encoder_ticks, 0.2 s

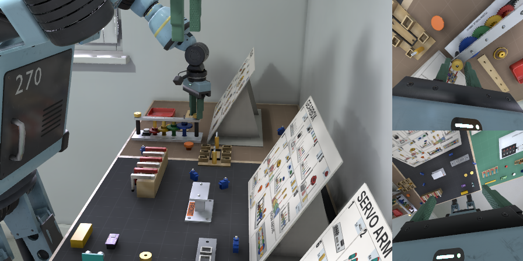R joints 116 14 -69 85 -78 115 -103, 430 -43 478, 0 0 -100, 0 -100 0, 110. L joints -1 101 -28 96 99 -49 -135, 289 608 96, -1 0 -100, -70 72 1, 34. Torso joints 499. Base. Camera 650 -871 600, -22 91 -35, 97 24 0
3367,2204,1267,3018,1166,3358,874,110,2041,3198,1726,3138,3177,1491,512,34,499,0,0,2048

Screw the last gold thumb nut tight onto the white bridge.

3366,2204,1267,3017,1166,3358,873,110,2023,3204,1737,3137,3184,1499,818,34,499,0,0,2048
